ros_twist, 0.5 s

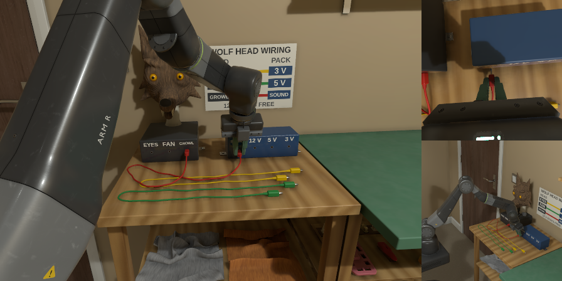R 654 -315 45, 37 0 -93, 0 -100 0, 12. Camera -75 -206 347, 94 -3 -34, -4 -100 -3

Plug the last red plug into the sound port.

twist: {linear: {x: 0.024, y: -0.001, z: 0.002}, angular: {x: 0.00, y: 0.00, z: 0.00}}
gripper: {position: 0.000}
